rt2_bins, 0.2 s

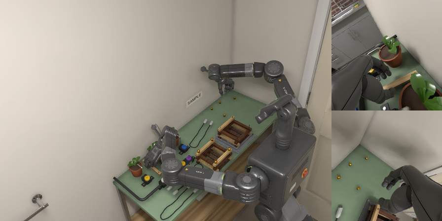R 536 -321 241, -2 2 -100, -5 -100 -2, 26, tips 15 27 125, 24 67 126, 7 68 126, -10 41 66, -21 39 59. L 608 244 51, 21 -1 -98, -5 -100 0, 29, tips 15 -25 125, 24 -69 125, 7 -69 125, -10 -40 66, -22 -39 60. Base. Camera -375 939 1391, 59 -51 -63, -71 -70 -10

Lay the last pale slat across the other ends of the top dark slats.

0 128 128 128 128 128 128 186 128 128 128 128 128 128 128 128 128 128 128 128 128 128 128 127 127 118 128 128 128 181 128 127 128 128 128 128 128 129 128 128 128 128 128 128 128 128 128 128
